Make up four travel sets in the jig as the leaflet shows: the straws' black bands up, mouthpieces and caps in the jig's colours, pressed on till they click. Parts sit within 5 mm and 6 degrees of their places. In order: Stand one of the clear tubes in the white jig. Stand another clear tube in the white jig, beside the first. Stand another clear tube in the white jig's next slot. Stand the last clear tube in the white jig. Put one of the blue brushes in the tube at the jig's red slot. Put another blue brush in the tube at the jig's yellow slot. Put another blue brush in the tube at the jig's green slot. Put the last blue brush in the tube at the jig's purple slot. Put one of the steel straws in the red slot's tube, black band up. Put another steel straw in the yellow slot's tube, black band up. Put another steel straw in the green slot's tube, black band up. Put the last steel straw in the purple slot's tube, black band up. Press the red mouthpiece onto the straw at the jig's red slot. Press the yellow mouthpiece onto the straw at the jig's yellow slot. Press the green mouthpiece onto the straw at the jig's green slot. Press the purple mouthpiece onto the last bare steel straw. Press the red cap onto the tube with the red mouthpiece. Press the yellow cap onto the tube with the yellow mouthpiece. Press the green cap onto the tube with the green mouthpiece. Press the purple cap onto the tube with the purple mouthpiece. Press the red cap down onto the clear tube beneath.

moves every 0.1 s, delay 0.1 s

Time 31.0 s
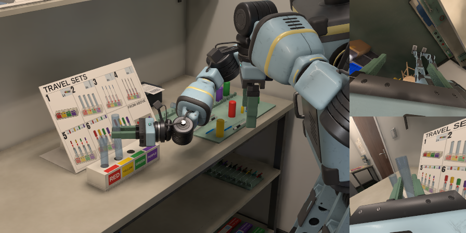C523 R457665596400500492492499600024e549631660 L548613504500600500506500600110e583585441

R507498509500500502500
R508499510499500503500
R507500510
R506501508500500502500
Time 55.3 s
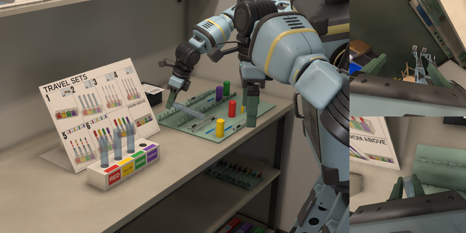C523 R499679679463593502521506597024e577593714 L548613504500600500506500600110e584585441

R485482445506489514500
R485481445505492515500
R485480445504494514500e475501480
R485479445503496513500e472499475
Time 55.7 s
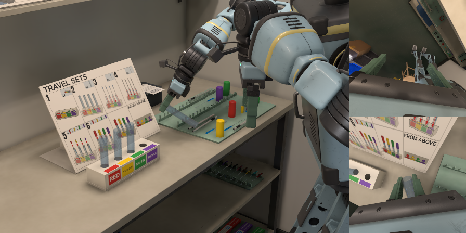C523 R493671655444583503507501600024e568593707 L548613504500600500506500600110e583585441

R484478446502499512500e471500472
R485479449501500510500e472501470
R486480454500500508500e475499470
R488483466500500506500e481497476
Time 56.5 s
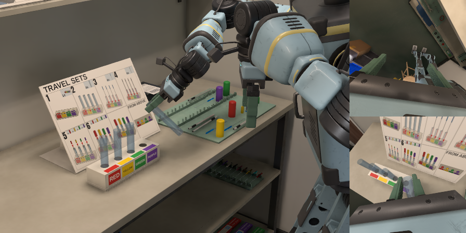C523 R484658626430571504506500600024e552592689 L548613504500600500506500600110e583585441

hold
hold
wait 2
R498496499501500504500
R495492497501500508500
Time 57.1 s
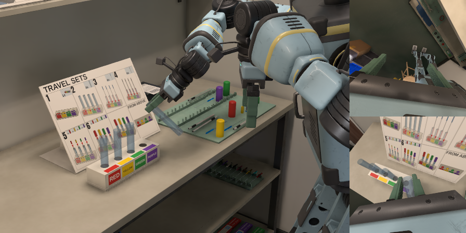C523 R483658626428569505506500600024e552592689 L548613504500600500506500600110e583585441

R493489496501500513500
R492486496501500519500
R491484495501500526500e498515495
R489483493502500530500e496518491
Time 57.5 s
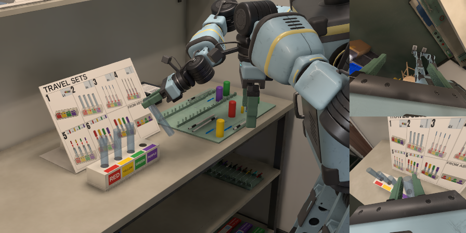C523 R480652624412546506506500600024e551597688 L548613504500600500506500600110e583585441

R489485492502500530500e494522487
R491491492501500527500e494523486
R493497494501500522500
R496503497501500516500
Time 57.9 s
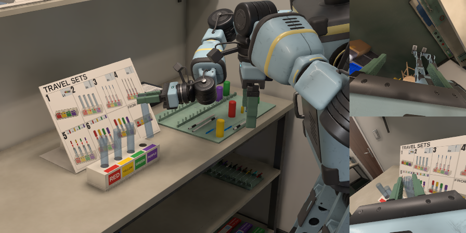C523 R475647621401508506506500600024e549606682 L548613504500600500506500600110e583585441

R499510499500500509500
R500513500
R500512500
R500511500e499504496
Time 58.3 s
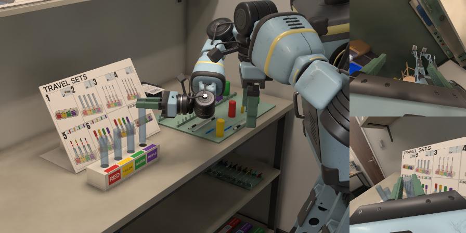C523 R475652621400500506506501600024e549612680 L548613504500600500506500600110e583585441

R500510500
R500507500
R500504500
R500501500
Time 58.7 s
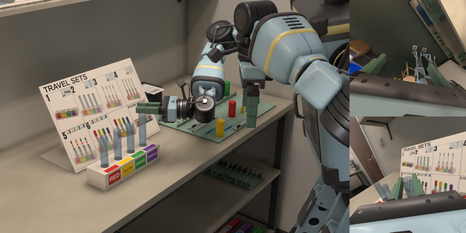C523 R475655621400500506506501600024e549613679 L548613504500600500506500600110e583585441

hold
hold
R500509500
R500518500
R500520500e500511493
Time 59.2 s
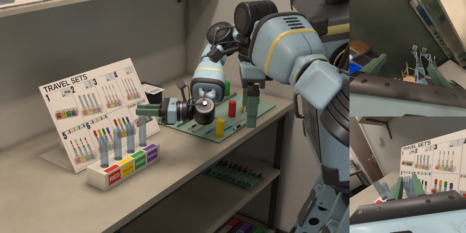C523 R475659621400500506506501600024e549616678 L548613504500600500506500600110e583585441

R500518500e500509493
R500514500e501508495
R501512500e501507497
hold
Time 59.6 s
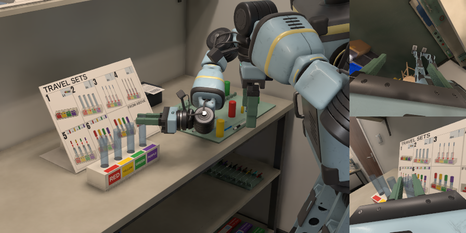C523 R475666621400500506506501600024e549620675 L548613504500600500506500600110e584585441

R500502500
hold
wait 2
R500501500500500500512
hold
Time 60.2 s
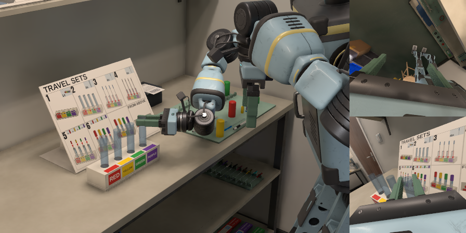C523 R475666621400500506506501600025e549620675 L548613504500600500506500600110e584585441

hold
R500499500
hold
hold
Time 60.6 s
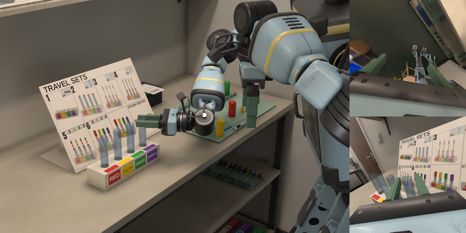C523 R475666621400500506506501600036e549620675 L548613504500600500506500600110e584585441

hold
hold
hold
hold
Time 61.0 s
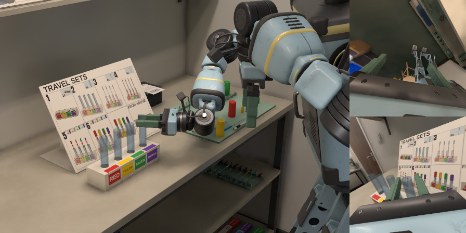C523 R475666621400500506506501600036e549620675 L548613504500600500506500600110e584585441

R500490500
R502481500500500499500
R508476502500500494500e500478514
R518476505500500488500e503472521
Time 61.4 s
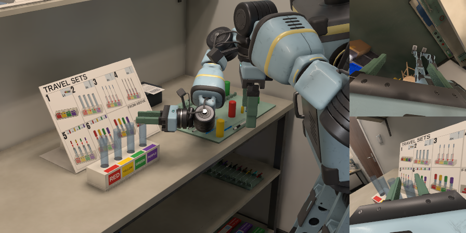C523 R476661621400502506506501600036e549615679 L548613504500600500506500600110e584585441

R530481510499500481500e509469529
R540490514499500474491e514468533
R544497517501499469500e517467533
R544503519504497467500e518466530
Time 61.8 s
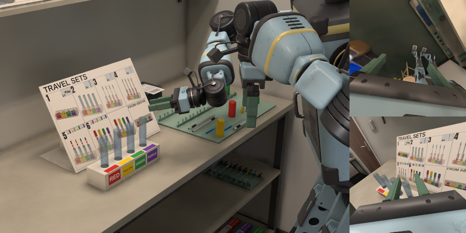C523 R491654626406534506506499600028e555601693 L548613504500600500506500600110e584584441

R541507520506494467500e520467527
R539510521508492467500e520469523
R537511522508490468500e521472520
R536513523508488468500e520477517
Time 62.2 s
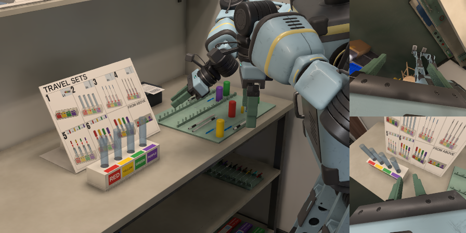C523 R509657635433574504493489599027e564588703 L548613504500600500506500600110e584585441

R534514525507486470500e519482515
R533517526505484470500
R533519529504481471500
R531520532503479474500e519509515
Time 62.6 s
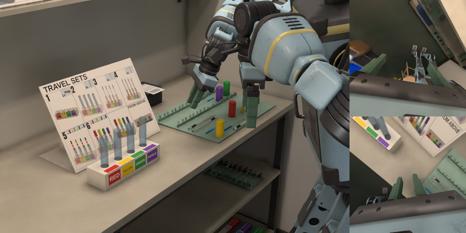C523 R523664646471596501465489593027e572583710 L548613504500600500506500600110e583585441

R529526537502477479500e521517516
R526531541502476485500e525522518
R521535543501477492500e528524518
R515536540500480497500e527522515
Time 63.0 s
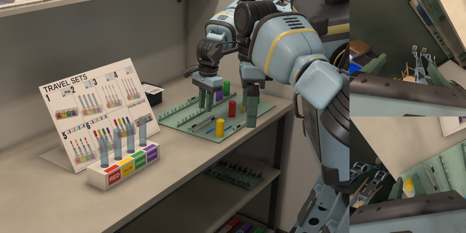C523 R535676662498600499433499574027e583592718 L548613504500600500506500600110e583585441

R509530530500486500500e520518509
R504522518501492500500e510512504
R501512508
hold
